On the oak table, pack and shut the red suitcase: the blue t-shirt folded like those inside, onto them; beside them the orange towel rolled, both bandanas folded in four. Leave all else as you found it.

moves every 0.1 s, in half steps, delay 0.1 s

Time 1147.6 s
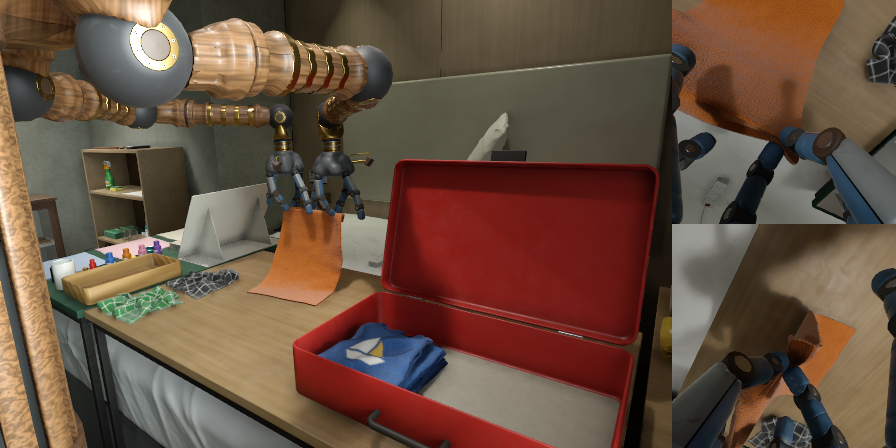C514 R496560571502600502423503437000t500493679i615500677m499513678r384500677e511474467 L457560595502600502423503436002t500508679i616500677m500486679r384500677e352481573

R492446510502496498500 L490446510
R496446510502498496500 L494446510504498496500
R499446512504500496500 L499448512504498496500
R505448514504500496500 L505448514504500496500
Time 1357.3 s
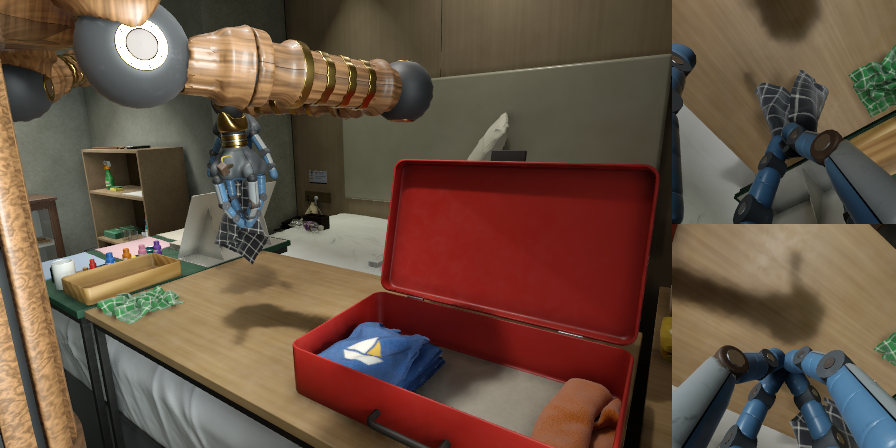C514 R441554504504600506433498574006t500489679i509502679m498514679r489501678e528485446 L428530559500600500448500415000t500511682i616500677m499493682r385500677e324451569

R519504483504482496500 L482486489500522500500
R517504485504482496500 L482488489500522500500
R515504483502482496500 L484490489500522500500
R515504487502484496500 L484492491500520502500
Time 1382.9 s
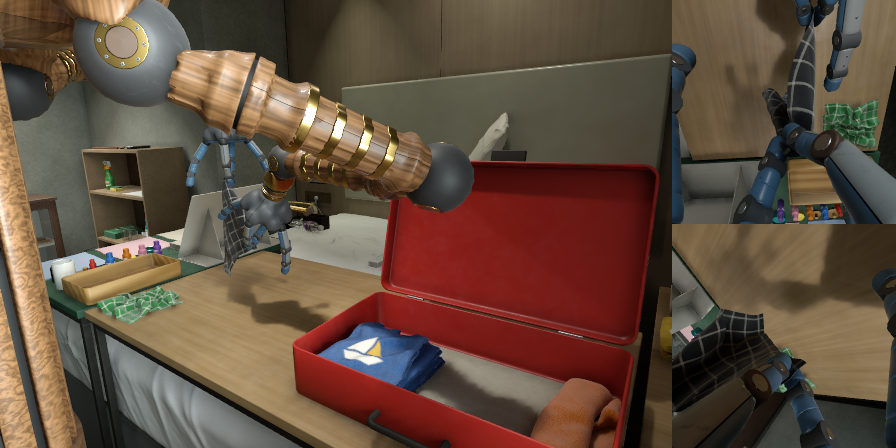C514 R441573525460580545447520418000t500497681i616500677m498511684r384500677e536517414 L422536555500600500508500400000t500511682i616500677m499493682r385500677e320448568

R523486487490496490500 L500504496502478500500
R523484487490498490500 L502506496500478500500
R521482487488498489500 L502506496500478500500
R521480489488496489500 L502506496500478500500e512494501
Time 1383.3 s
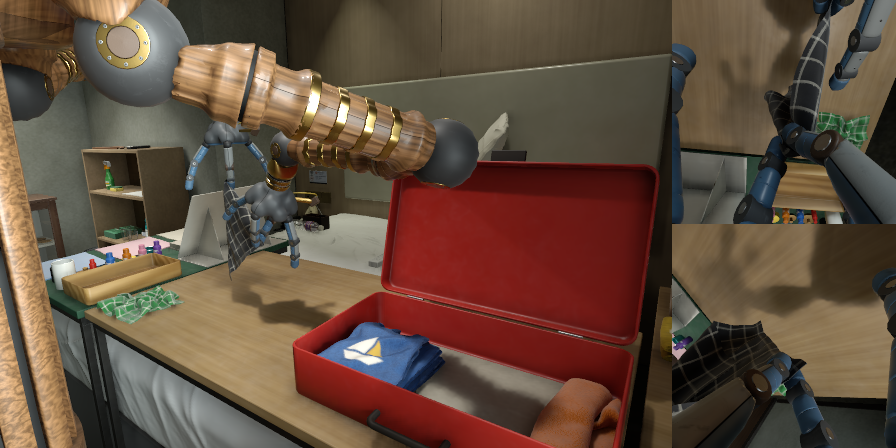C514 R446570522466586538450517415000t500497681i616500677m498511684r384500677e538508417 L422537555500600500526500403000t500511682i616500677m499493682r385500677e321448568

R521480489490496490500 L500506496500478500500
R521478489490496490500 L500504496500478500500
R520478491488496489500 L500504496500478500500
R520478493488496489500 L502504496500476500500
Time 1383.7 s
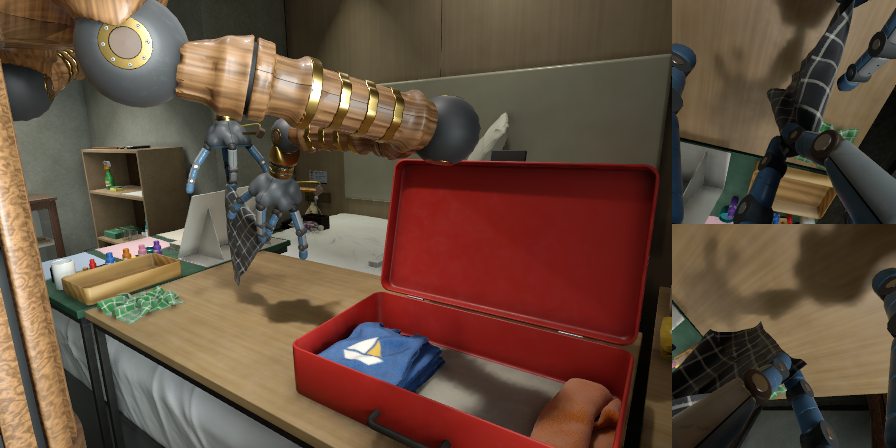C514 R451566520472591530454515413000t500497681i616500677m498511684r384500677e539499421 L422539555499600500542500409000t500511682i616500677m499493682r385500677e321447568

R516478495490498490500 L502504496500476500500
R514478495490498490500 L500504496502478500500
R514478497488496489500 L500504494502478500500
R514478497488496489500 L502506494500478500500
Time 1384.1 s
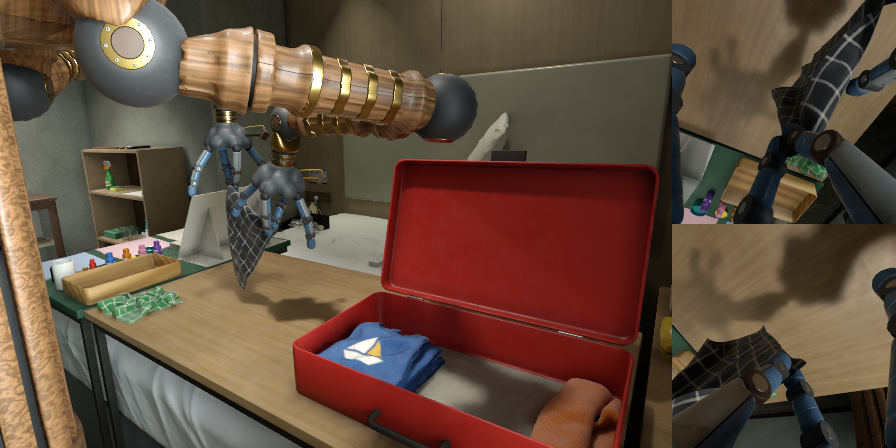C514 R455562519479595522457511411000t500497681i616500677m498511684r384500677e538491426 L423540555499600500558501418000t500511682i616500677m499493682r385500677e322447568

R514478499490496490500 L502506496500478500500
R512478499490496490500 L500506496500478500500e508502502
R512476499488498489500 L500506494500478498500
R512476499488498489500 L502508494500478498500
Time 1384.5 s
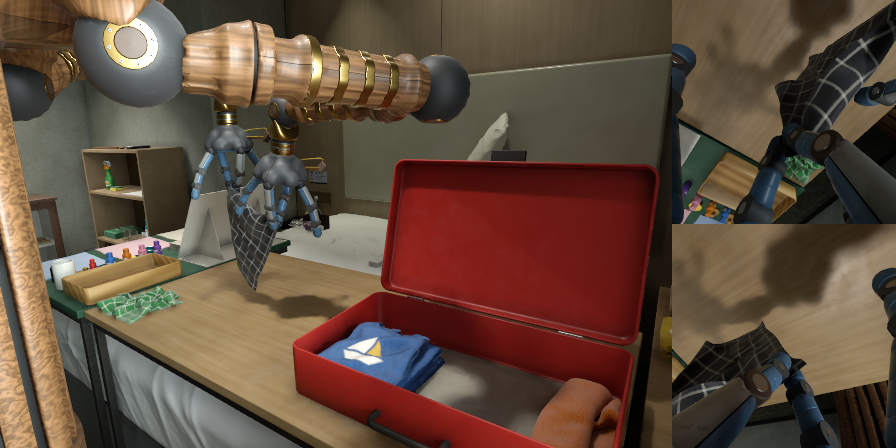C514 R458557519486598514460507409000t500496681i616500677m498511684r384500677e537484432 L423542554499600500571500429000t500511682i616500677m499493682r385500677e323447568

R510476498490496490500e484462533 L502512496500476500500
R510476500490496490500 L502512496500476500500e514502503
R510476500490496490500 L502512494500478500500
R508476500490498490500 L502512494502480500500
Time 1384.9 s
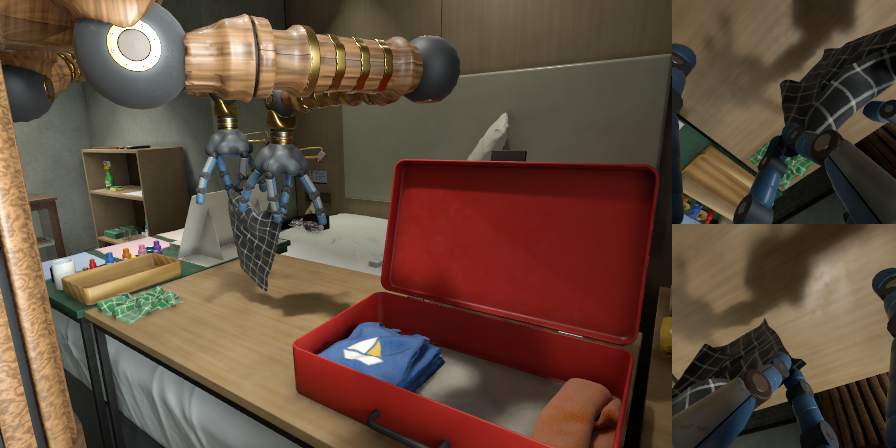C514 R461552520493600506462503407000t500496681i616500677m498511683r384500677e534475438 L424545554500600499582500443000t500511682i616500677m499493682r385500677e324447568

R506480500490498492500 L502514494502482500500
R504484500494498494500 L502508494500488500500
R504490500496498496500 L502504496500492500500
R502494498
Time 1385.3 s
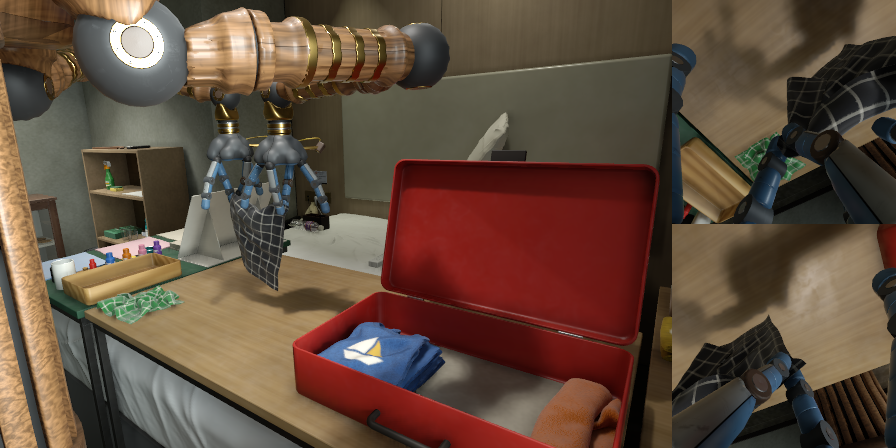C514 R462549520499600501464500407000t500496681i616500677m498511683r384500677e532471442 L424548553499600500588500453000t500511682i616500677m499493682r385500677e325448569

hold
L500498496
hold
hold
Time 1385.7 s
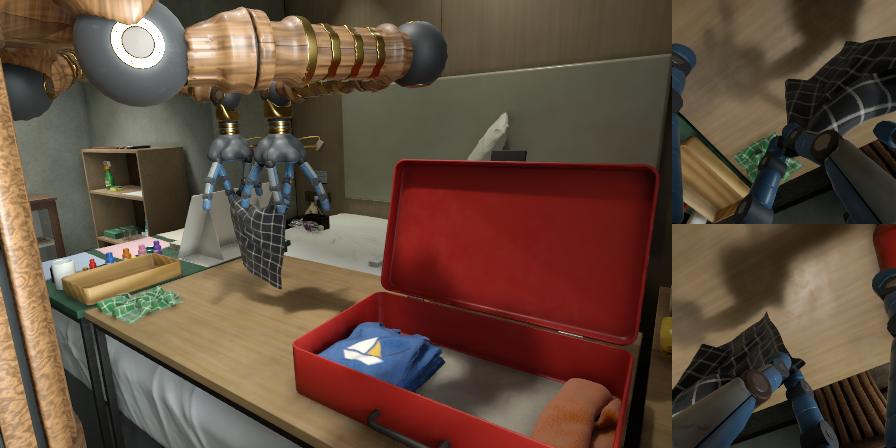C514 R463548520500600500464500407000t500496681i616500677m498511683r384500677e531471442 L424548553500600500589500454000t500511682i616500677m499493682r385500677e325448569

hold
hold
L500498496500498500500
hold
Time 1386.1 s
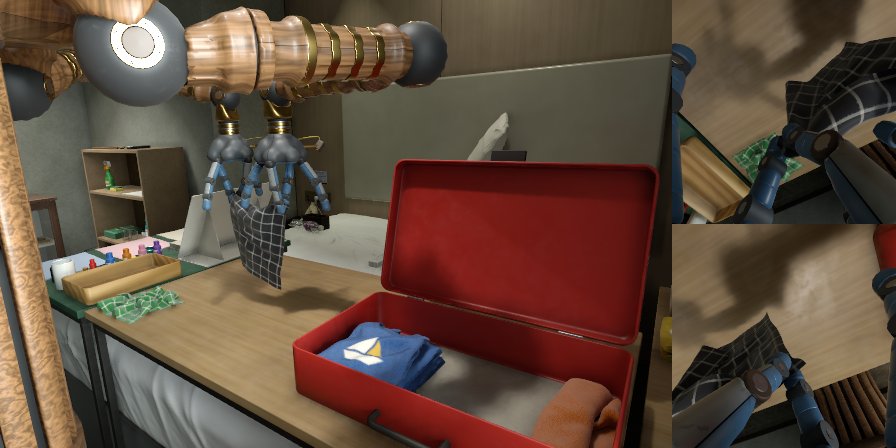C514 R462548520500600500464500407000t500496681i616500677m498511683r384500677e531471442 L424548553500600500589500454000t500511682i616500677m499493682r385500677e325448569

R498498494 L500500496500500500500
R496498492 L496504494
R494500490 L492510490
R493500488500502500500 L491514486
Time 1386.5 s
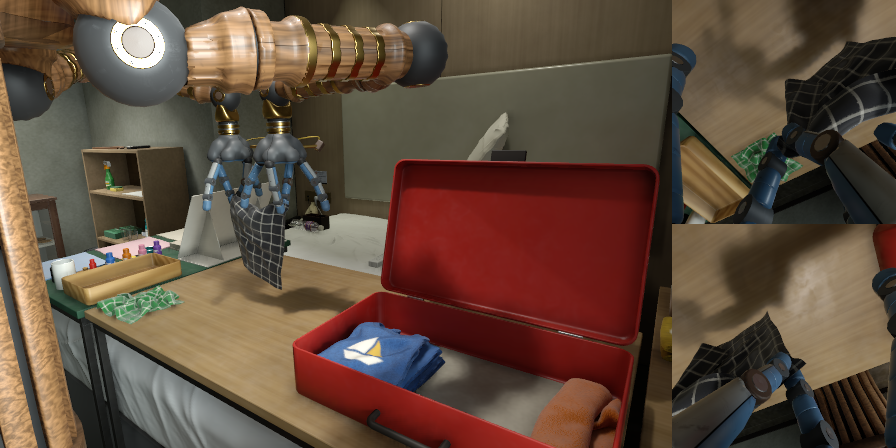C514 R462548519500600500464500407000t500496681i616500677m498511683r384500677e532471442 L424549553500600500589500455000t500511682i616500677m499493682r385500677e325449569

R491502484 L489518483500502500500
R489502481 L487522481e500508502
R487502479 L485522481
R487500479500502500500 L485520483
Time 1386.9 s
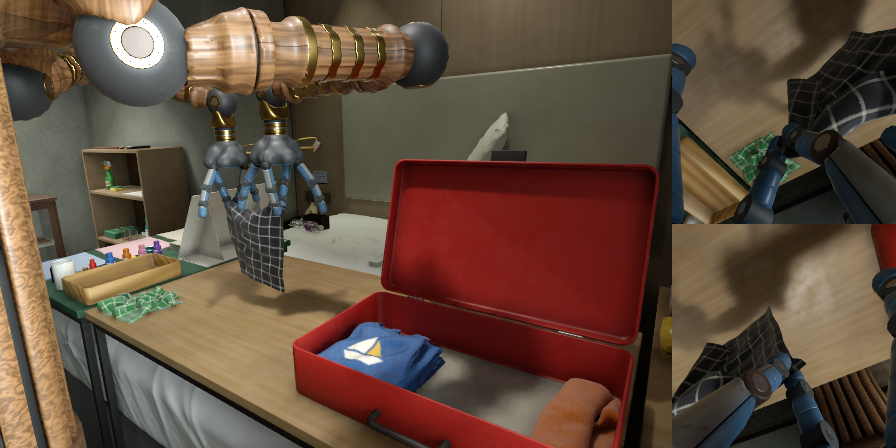C514 R460549516500600500463500407000t500496681i616500677m498511683r384500677e532472441 L421554550500600500589500454000t500511682i616500677m499493682r385500677e324451569

R487500481 L485522481
R487502481 L487524483500502500500
R489502483500500500500 L487520483
R493500486 L489514485
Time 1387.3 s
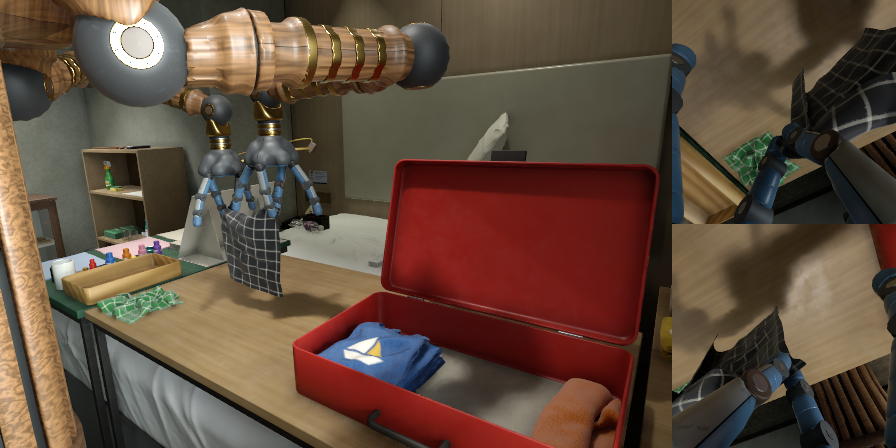C514 R457549513500600500462500407000t500496681i616500677m498511683r384500677e532472441 L418559547500600500588500453000t500511682i616500677m499493682r385500677e322454569

R493500488e500496502 L493512488e490544506
R493500488500502500500 L495512488e476604509
R491500486 L491514488500502500500e468638505
R489500483 L487520485e476622497
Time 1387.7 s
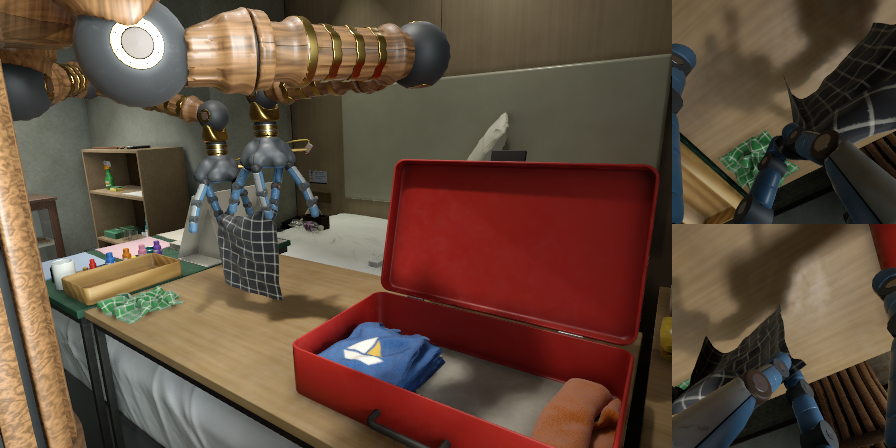C514 R455550511500600500462500408000t500496681i616500677m498511683r384500677e532472441 L416562544500600499588500453000t500511682i616500677m499493682r385500677e316472570

R489500481 L487522483e482586495
R491500482 L489518483502500500500e492558494
R495504484500502500500 L491516486e494550494
R496498490 L494508490e496540494
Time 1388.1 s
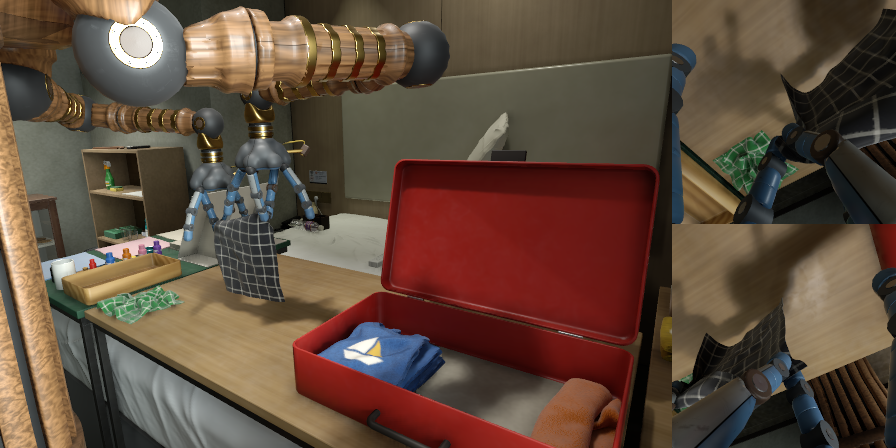C514 R453550508500600500461500408000t500496681i616500677m498511683r384500677e532471440 L413566542500600499588499452000t500511682i616500677m499493682r385500677e313487568

R496500494 Le500528496
L498500496
hold
hold
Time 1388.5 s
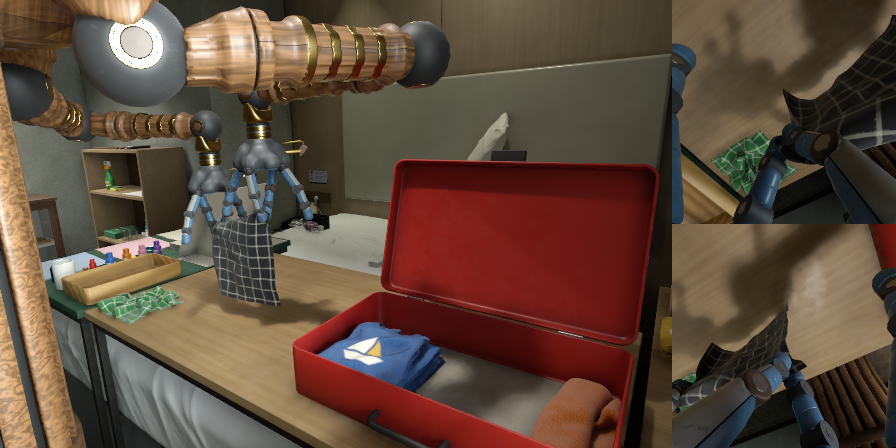C514 R452550507500600500461500408000t500496681i616500677m498511683r384500677e532471441 L412568541500600499588500452000t500511682i616500677m499493682r385500677e312491568

hold
hold
hold
hold
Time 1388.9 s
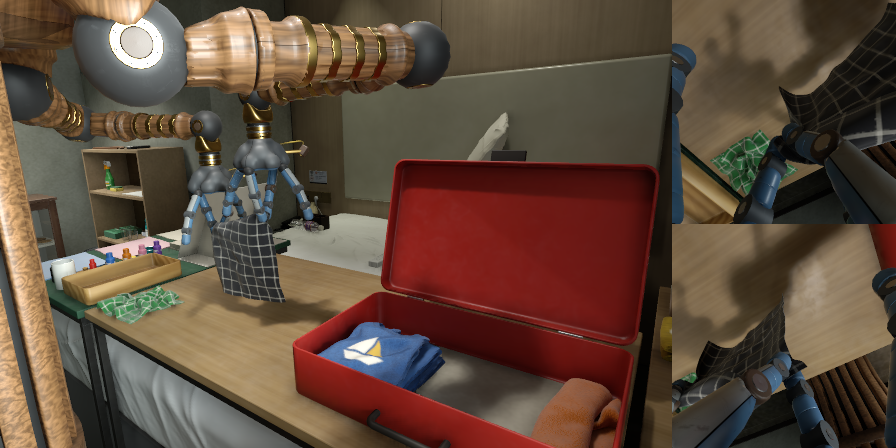C514 R452550507500600500461500408000t500496681i616500677m498511683r384500677e532472441 L412568541500600500588500452000t500511682i616500677m499493682r385500677e312491568

hold
hold
hold
hold
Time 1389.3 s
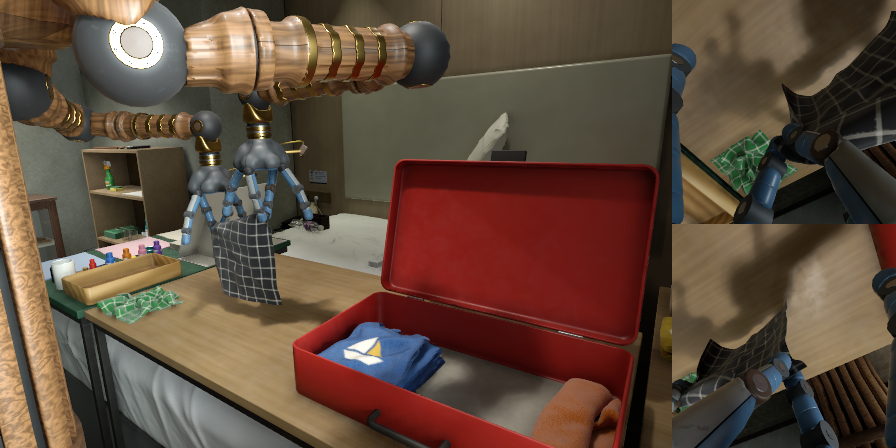C514 R452550507500600500461500408000t500496681i616500677m498511683r384500677e532472441 L412568541500600499588500452000t500511682i616500677m499493682r385500677e312491568

hold
hold
hold
hold
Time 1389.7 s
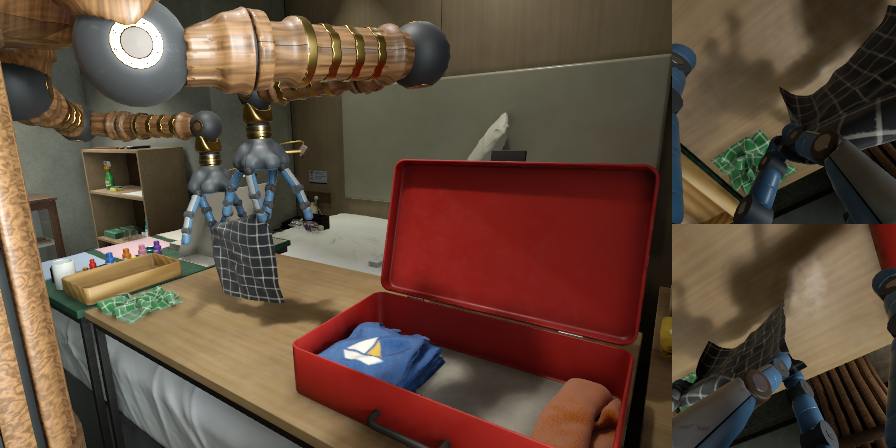C514 R452550507500600500461500408000t500496681i616500677m498511683r384500677e532472441 L412568541500600499588500452000t500511682i616500677m499493682r385500677e312491568

hold
hold
hold
hold
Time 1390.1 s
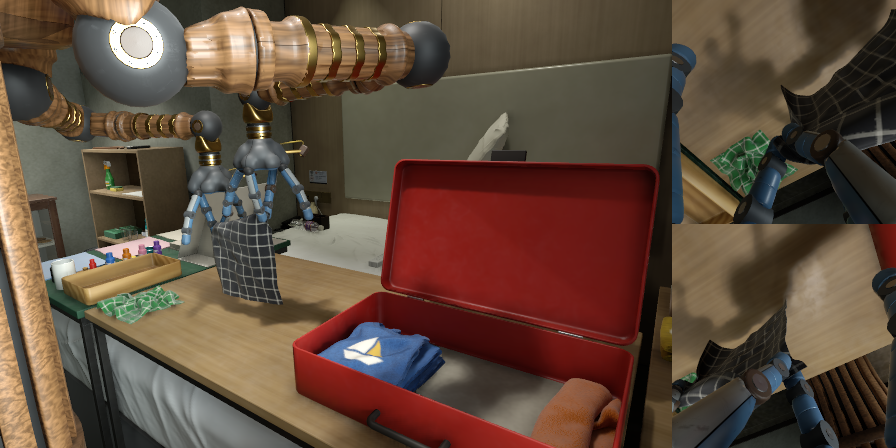C514 R452550507500600500461500408000t500496681i616500677m498511683r384500677e532472441 L412568541500600499588500452000t500511682i616500677m499493682r385500677e312491568

hold
hold
hold
hold
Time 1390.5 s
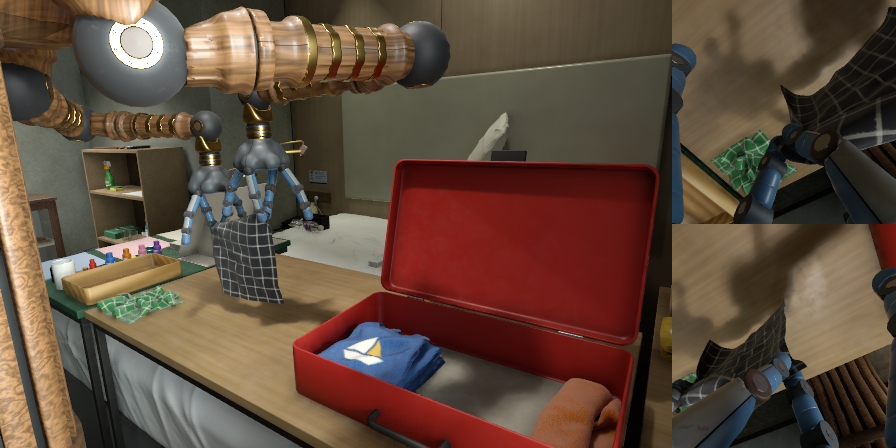C514 R452550507500600500461500408000t500496681i616500677m498511683r384500677e532472441 L412568541500600499588500452000t500511682i616500677m499493682r385500677e312491568

hold
hold
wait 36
R498504494 L500504496
R498512494 L498508496
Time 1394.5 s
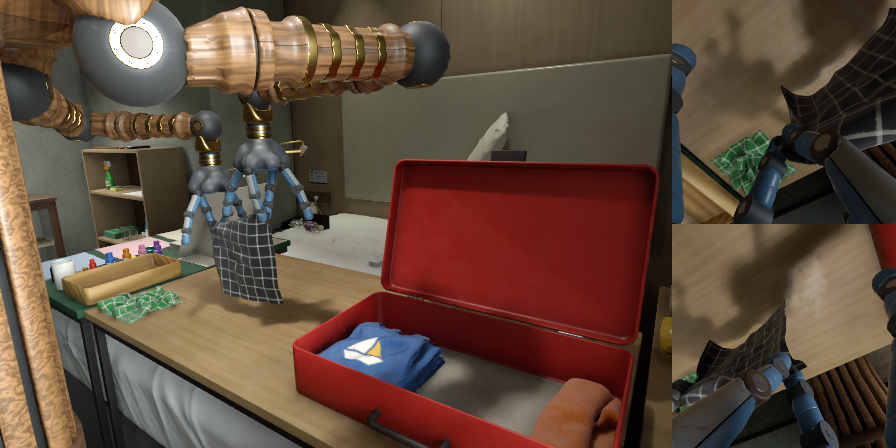C514 R452550507500600500461500408000t500496681i616500677m498511683r384500677e532472441 L412568541500600500588500452000t500511682i616500677m499493682r385500677e312491568

R496522494 L498514494502502500500
R496528494 L498520494
R496534494 L498526494
R500538496500500500500 L496530496
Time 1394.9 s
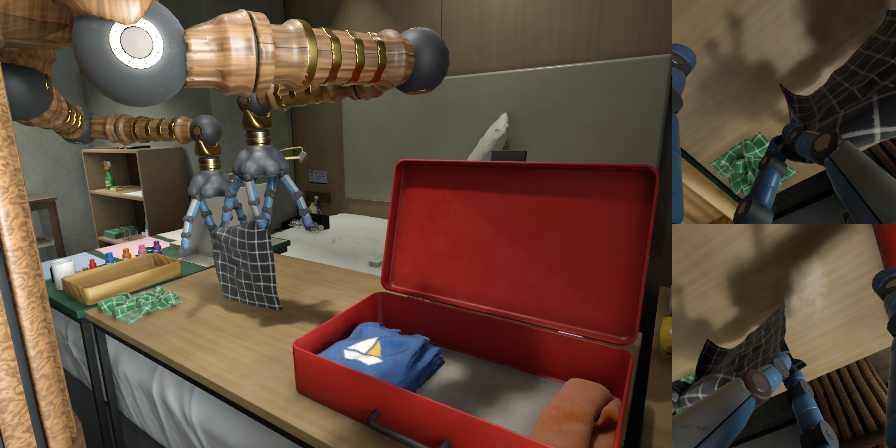C514 R452556506500600500461500408000t500496681i616500677m498511683r384500677e532476441 L412572540500600500587500451000t500511682i616500677m499493682r385500677e312494567

R504538500 L498530496e502514498
R506536504 L500528496500502500500e502510500
R512534511 L504526500
R515530515 L506524504
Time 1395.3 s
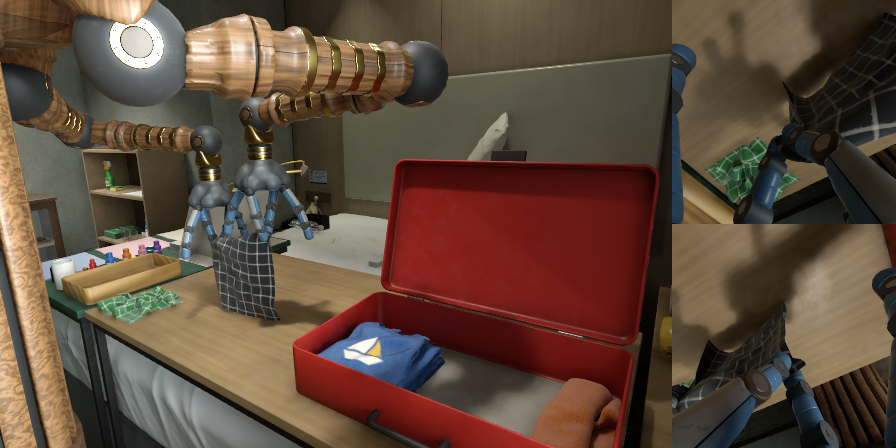C514 R453565507500600500461500408000t500496681i616500677m498511683r384500677e532481441 L412579540500600500587500451000t500511682i616500677m499493682r385500677e312497567

R519528519e498512502 L510522508
R519528519 L511522513
R519526519 L513522515500502498500
R519528519 L515522515
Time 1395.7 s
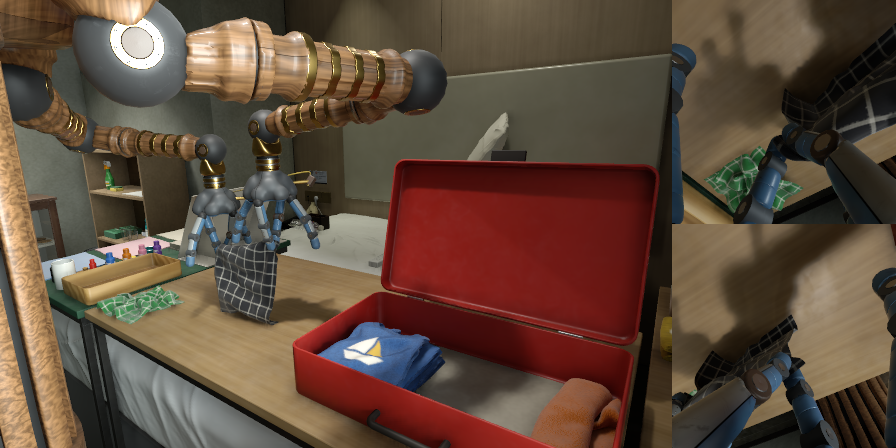C514 R457571512500600500461500408000t500496681i616500677m498511683r384500677e531484442 L414584543500600500587500451000t500511682i616500677m499493682r385500677e314500567

R519528521 L515520515502502500500
R519526521 L515520515
R519524521500502500500 L515520515e518506503
R521524521 L513520515500502500500
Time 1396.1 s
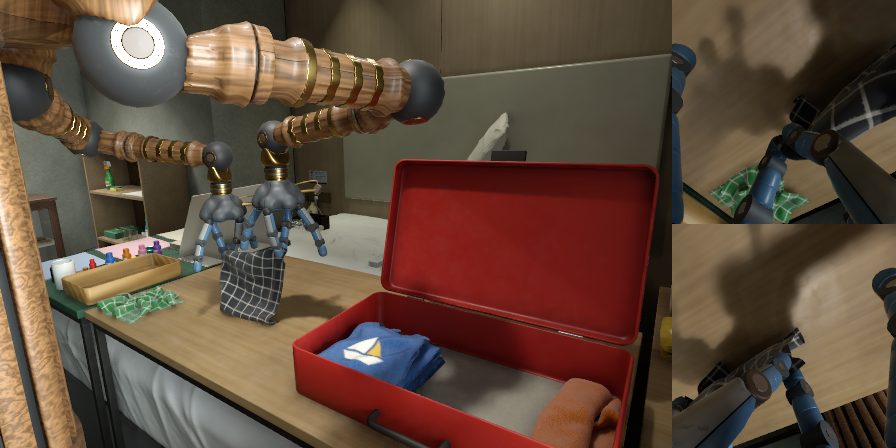C514 R461578517500600499461499408000t500496681i616500677m498511683r384500677e530488443 L417589547500600500586500449000t500511682i616500677m499493682r385500677e317502567

R521524521 L513520515
R519524521 L513520513500502498500
R519524523e494510508 L515518515502502498500
R519524523 L515516517502502500500
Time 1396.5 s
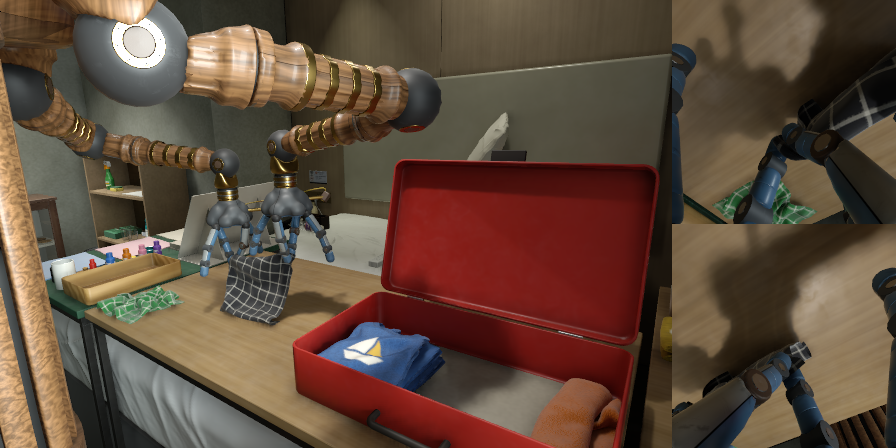C514 R465583523500600499460499408000t500496681i616500677m498511683r384500677e529490444 L420594551500600500585500448000t500511682i616500677m499493682r385500677e320504567

R521524521502502498500 L515518517
R521524521 L515518515500502500500
R519526521 L515518515
R519526519 L515518517502502498500e518504503
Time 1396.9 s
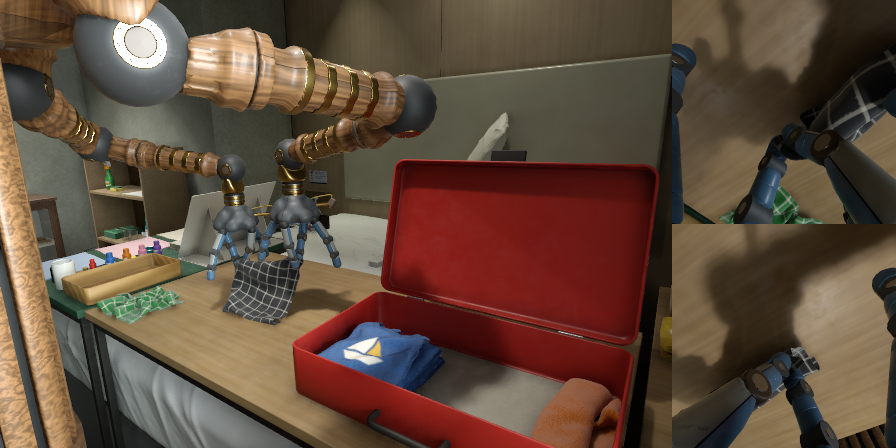C514 R470589528500600499459499409000t500496681i616500677m498511683r384500677e527494446 L424599555499600500585500447000t500511682i616500677m499493682r385500677e323506567

R519526519502502500500 L515518517
R519526521 L515516517500502500500
R519526521 L515516515500502500500
R519526521e487512513 L515516515
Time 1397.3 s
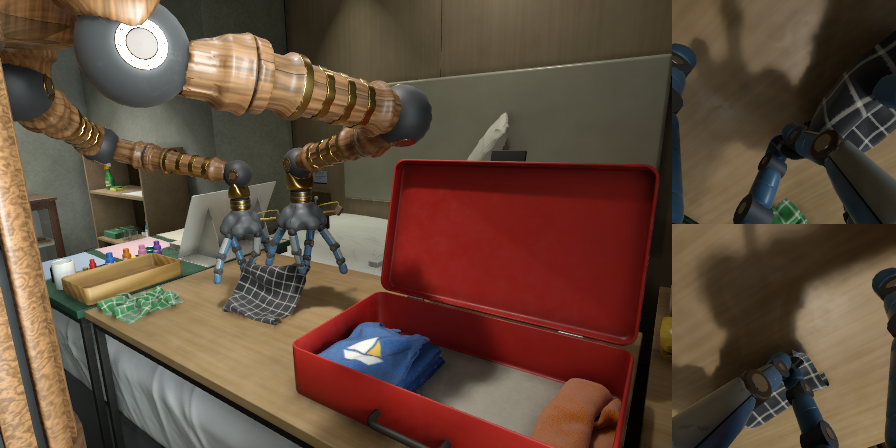C514 R474595533500600499458500409000t500496681i616500677m498511683r384500677e525498447 L427603559500600500584500445000t500511682i616500677m499493682r385500677e327508568

R519524521e487510513 L515516517
R519524521e485514515 L515516517502502500500
R519526521500502500500 L517516517
R521526521 L517516517500502498500
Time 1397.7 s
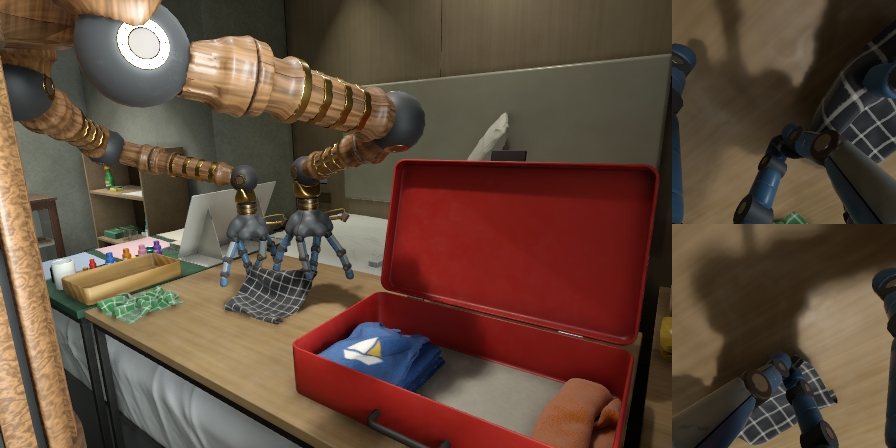C514 R478602539500600499458499409000t500496681i616500677m498511683r384500677e522500450 L431607563499600500583501445000t500511682i616500677m499493682r385500677e331509568

R519524521 L515516517
R519524521 L515516517
R519524521 L515516517e526504501
R521524521 L515518517
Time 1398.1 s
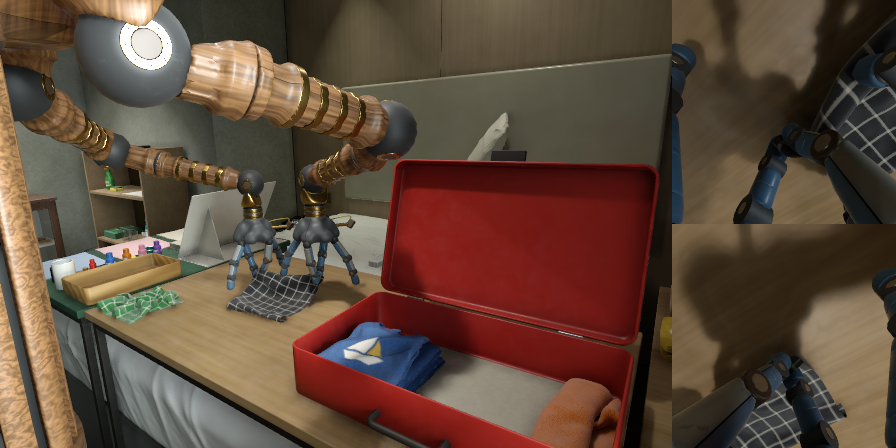C514 R483608544500600499457499409000t500496681i616500677m497511683r384500677e519504453 L434611568500600500583500444000t500511682i616500677m499493682r385500677e335511567

R519522519 L513516515502502500500
R515518517 L511514513
R512514511 L508510508
R508510506 L506504504
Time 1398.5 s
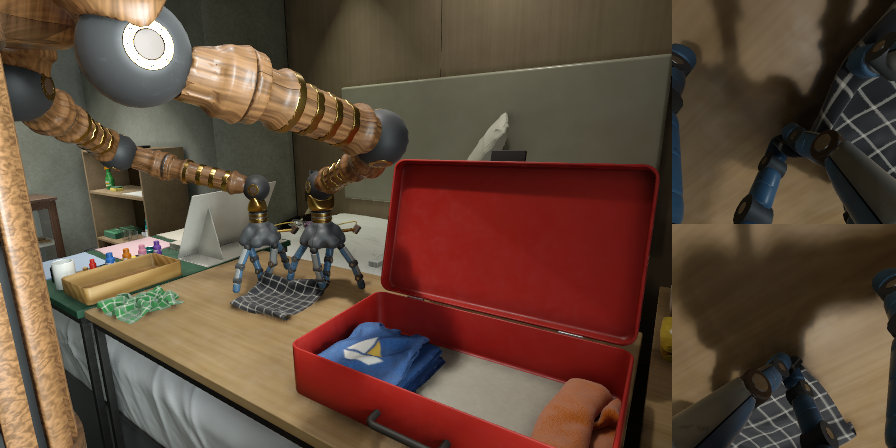C514 R486613549500600499457499410000t500496681i616500677m497511683r384500677e516507455 L437615572500600500582500443000t500511682i616500677m499493682r385500677e338513567

L504500500
hold
hold
hold
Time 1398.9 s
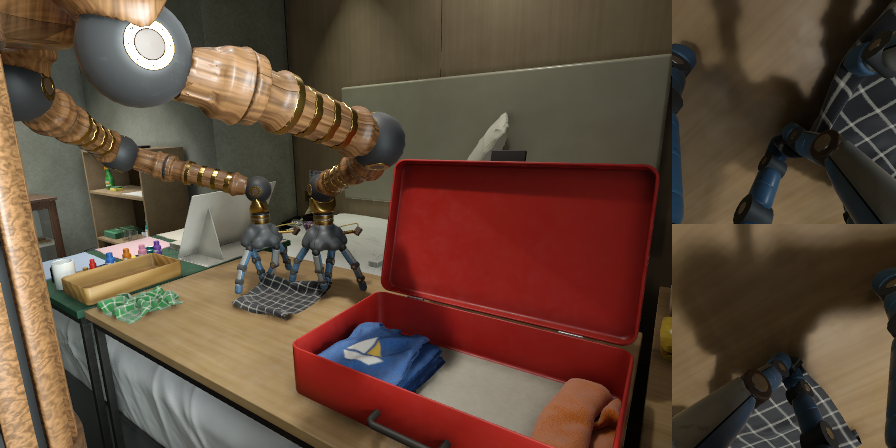C514 R487614549500600499457499410000t500496681i616500677m497511683r384500677e516507455 L438616572500600500582500443000t500511682i616500677m499493682r385500677e338513567

R500498498
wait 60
R502494498 L502496500
R504490500502498500500 L504492502500502500500
R508486502 L508488504
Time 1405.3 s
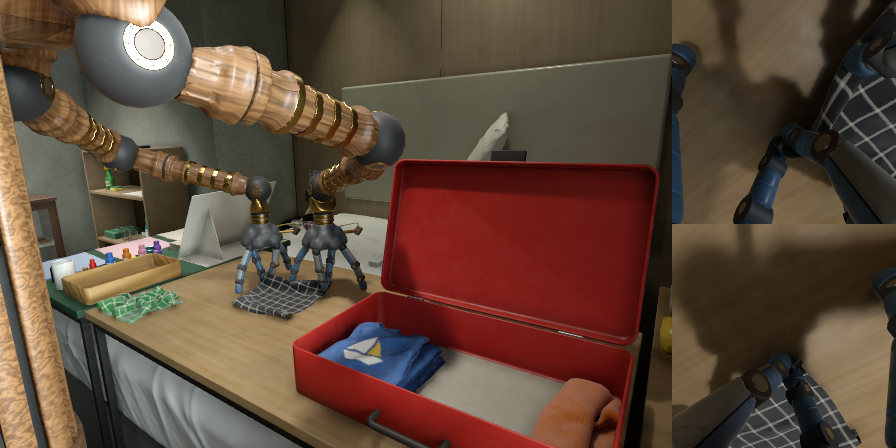C514 R487613550500600500458500409000t500496681i616500677m497511683r384500677e516507455 L438615573500600500582500443000t500511682i616500677m499493682r385500677e339513567

R510482502500498500500e498486506 L510486504500504500500
R514480505500498500500 L514486509500506500500
R518480509500496500500 L515486513500508500500
R520484511500496500500 L519488513500508500500
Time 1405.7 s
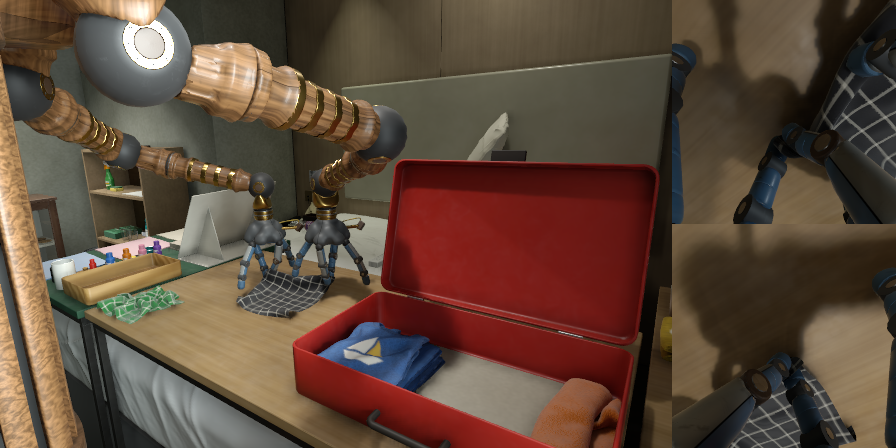C514 R491609552500600500460500408000t500496681i616500677m498511683r384500677e516504456 L441613575500600500580500439000t500511682i616500677m499493682r385500677e341511568

R522490511502496500500 L521490513500508500500
R522496511502496500500 L521494515502508500500e532494501
R524500511500494500500 L521498515502508500500e532494501
R524504511500494500500 L521502513500506500500e532500499
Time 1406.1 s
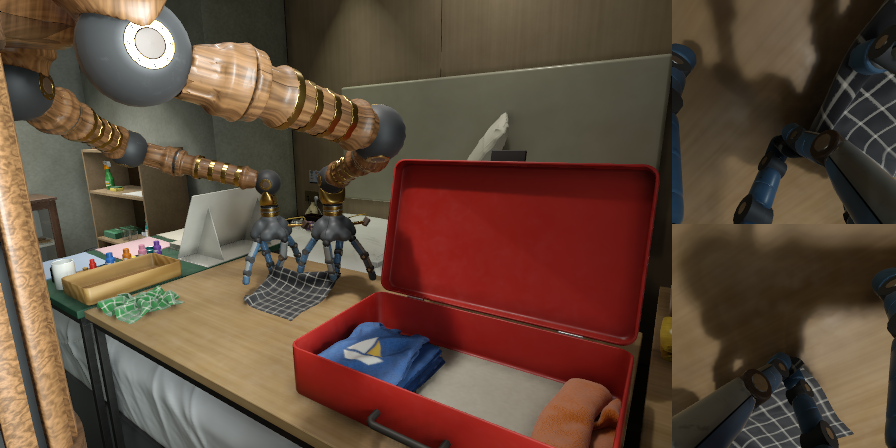C514 R495608555500600500463500407000t500496681i616500677m498511683r384500677e515504457 L446612579500600500576500435000t500511682i616500677m499493682r385500677e347510568

R522508511500494500500 L522506511500506500500
R518510509 L518506511502506498500
R514510507502496498500 L516506507502506498500
R510508504 L510504504
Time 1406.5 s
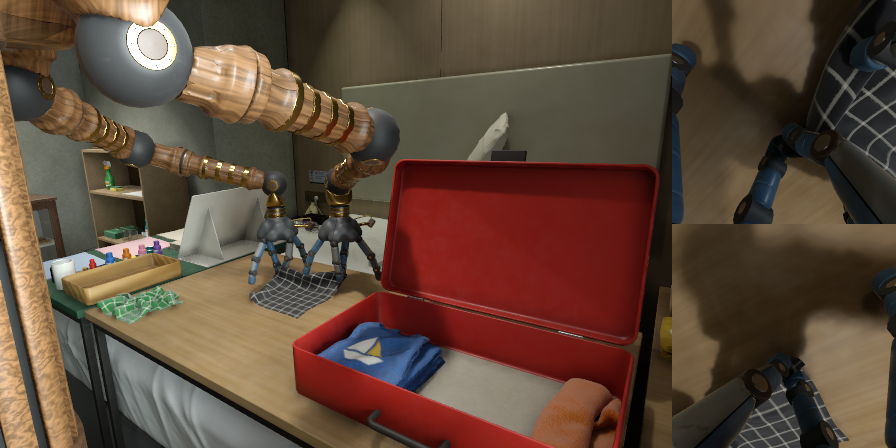C514 R499611558500600500467500406000t500496681i616500677m498511684r384500677e513506459 L450614581500600500573500431000t500511682i616500677m499493682r385500677e351511568

R508504500500498500500 L506502502500502500500
R504502498 L504498500
hold
hold
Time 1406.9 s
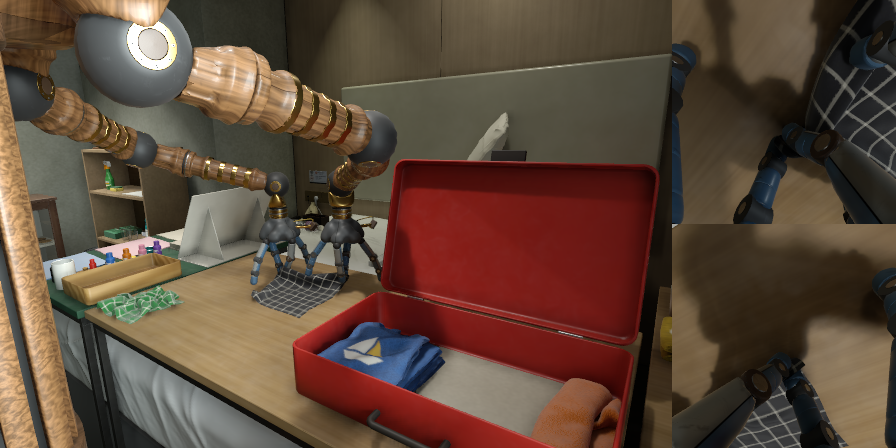C514 R500612558500600500467500405000t500496681i616500677m498511684r384500677e512506459 L451614582500600500572500431000t500511682i616500677m499493682r385500677e352511568

hold
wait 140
R500496498502498500500t500518490i501500500m502470482r499500499 L498498500t500478487i501500499m501528484r499500500
R502496498502494500500t500506496i510500495m502484489r490500495 L496498502t500490491i510500495m501514491r489500495
R502498496500492500500t500492497i520500488m502508497r483500491 L496496504t500508497i523500486m501491498r480500489
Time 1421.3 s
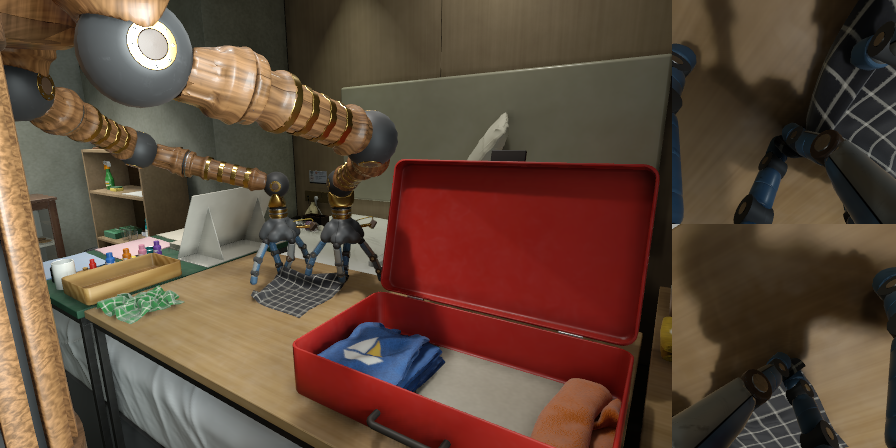C514 R501611558500600501469501405000t500496681i619500676m498511683r382500676e513506459 L451614583500600500572500431000t500511682i619500676m499493682r381500676e352511568

R502498496500492500500t500476498i522500486m502513494r478500486 L494494504t500518497i522500486m501478497
R502498496500492500500t500474499i516500489m502520496r481500487 L494494506t500519499i516500489m501479496r482500488
R504498496500492500500t500481500i511500492m501516499r486500490 L494496506t500512500i510500492m500481500r486500489
R502498496500494500500t500494500i507500494m500509501r493500494 L494496504t500503500i507500495m500491501
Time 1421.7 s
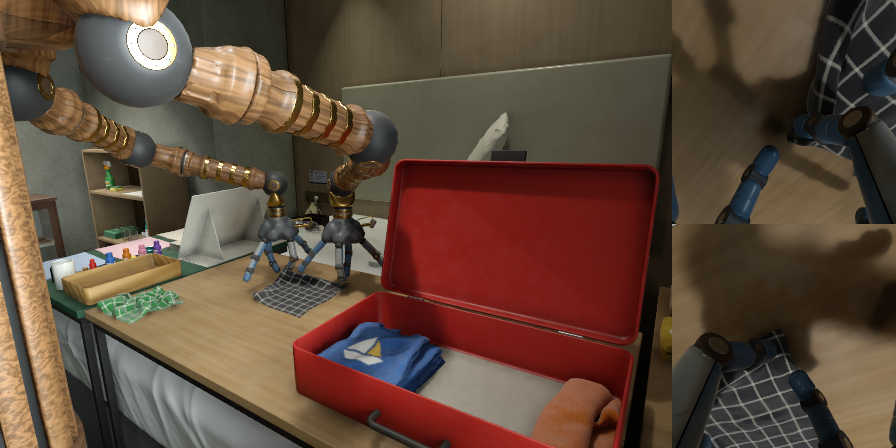C514 R501612558500600500475500403038t500471679i642500661m500528678r356500660e513506459 L449614584500600500572500431037t500530679i642500661m500474678r358500661e351511568

R502496496500496500500m500502501 L496496502
R502492496r497500497 L496490502500504500500r499500499
R502488494 L494480500500506500500e504486504
R500482492 L492468500500508500500
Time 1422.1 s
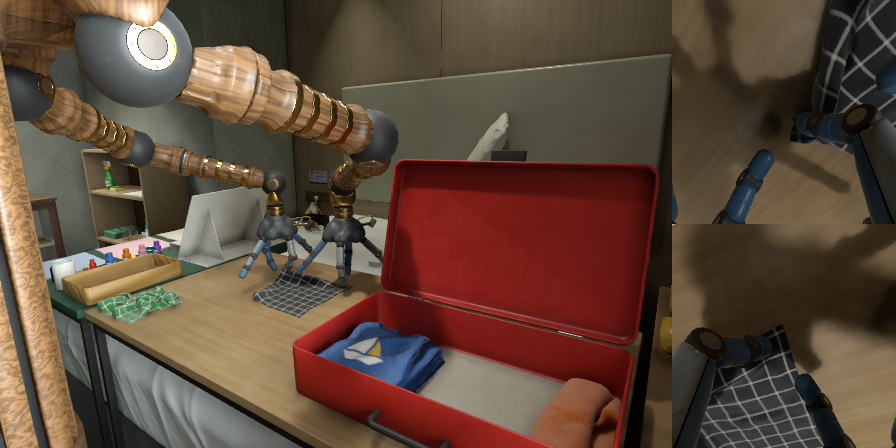C514 R502610558500600500477500403041t500470679i646500657m500530679r357500660e513506459 L448612585500600500570500429040t500530679i646500657m500470679r354500658e349509568

R500476492 L490460502500510500500
R502470492500502500500e506480498 L486452501500514500500
R502466490 L484450499500518502500
R505460488500504500500 L482456495500522502500
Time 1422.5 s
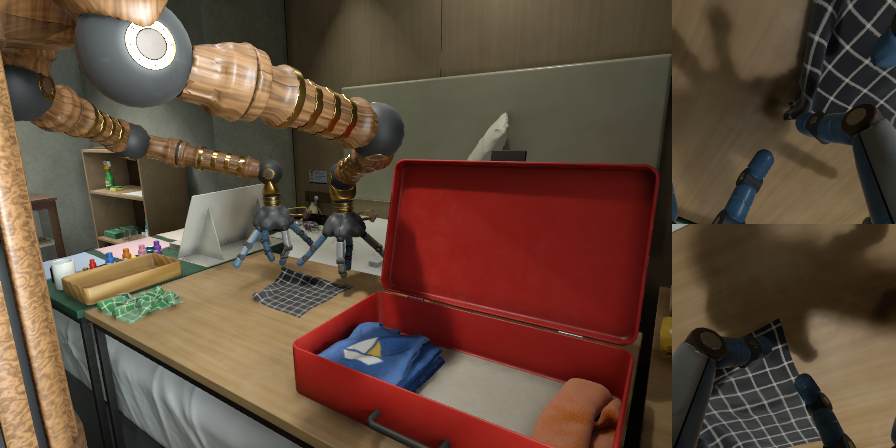C514 R502605556500600501476501403041t500470679i646500657m500530679r356500660e516501457 L445602586500600500562500422040t500530679i646500657m500470679r354500658e345503570

R503460484500504500500 L484464489500526500500e488476505
R501464482500504500500 L485472483500528500500e492476506
R495472478500506500500 L483476481500528500500
R487476469500506500500 L483480477500528500500
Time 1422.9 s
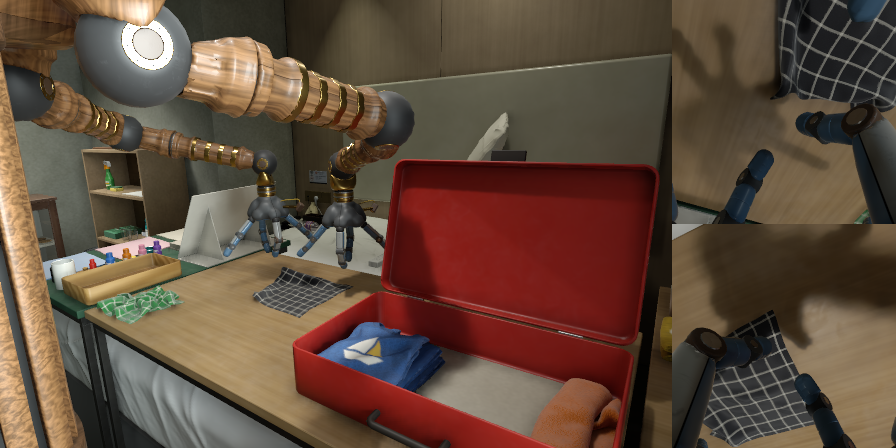C514 R502597553501600501472501404041t500470679i646500657m500530679r356500660e521497453 L442596583501600501545500410040t500530679i646500657m500470679r354500658e341498571

R478476465500506500500 L481482475500530502500
R472480461500506502500 L481486475500528502500
R466484456498506502500e515490481 L483488475500526500500
R466486456498506500500 L483490473498526500500
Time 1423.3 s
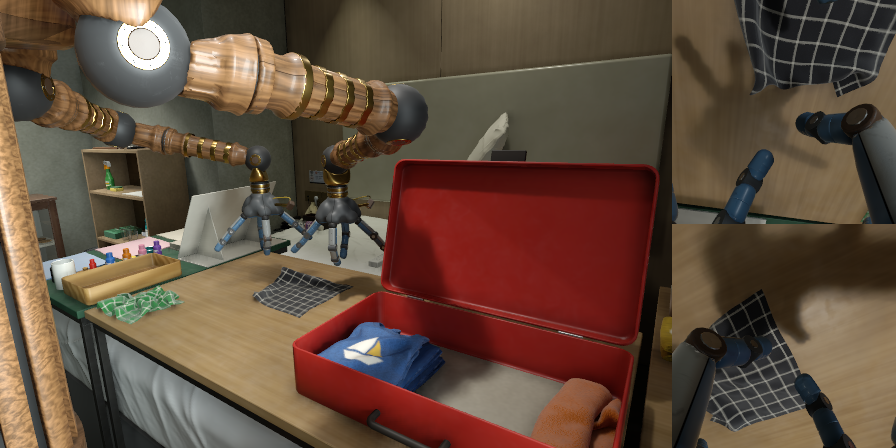C514 R496593545500600501468501405041t500470679i646500657m500530679r356500660e526495447 L438593578500600501524501403040t500530679i646500657m500470679r354500658e336495572

R466488456498506500500 L481490473498528502500
R466492458500506502500 L479494471500528502500e492488502
R466496460500504502500 L481496469500528500500
R468498460498504502500 L481498469500528500500
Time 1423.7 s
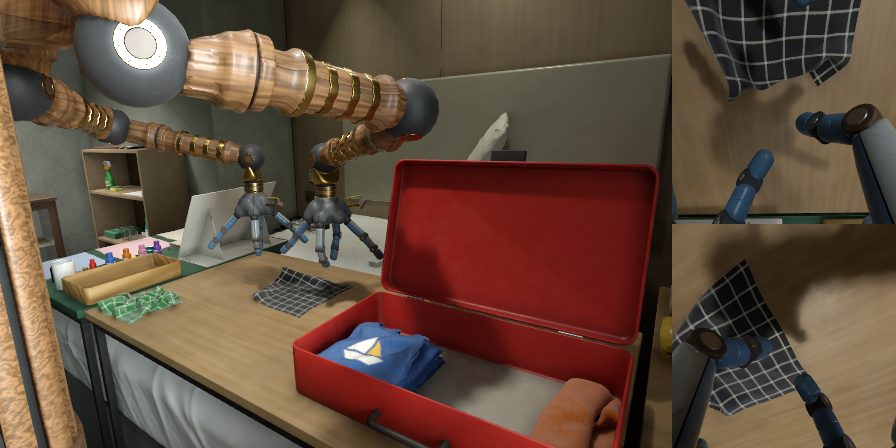C514 R489591536501600501464501407041t500470679i646500657m500530679r356500660e529494443 L433592572500600501502501400040t500530679i646500657m500470679r354500658e332493572

R468498460498506500500e504496494 L479498469500528500500
R470500463500506500500 L479500467500528500500
R468502462500504502500 L480502465500530500500
R466504460498504502500 L478502463498530502500
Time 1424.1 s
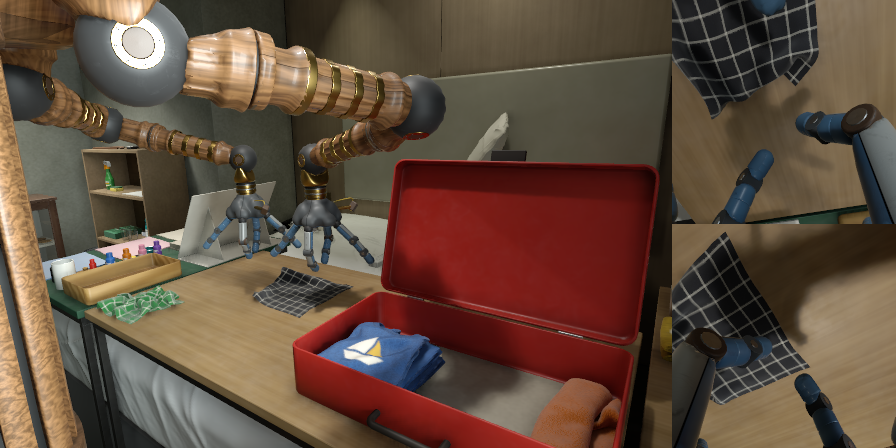C514 R482592528500600501460501408041t500470679i646500657m500530679r356500660e531494440 L429592566501600501480501402040t500530679i646500657m500470679r354500658e328492571

R468504462498504500500 L478502461498528502500e494494500
R469506467500504500500 L482506463500526500500e496496500
R473506469500504500500 L483506467500522500500e496498500
R479506475 L487504475500516500500
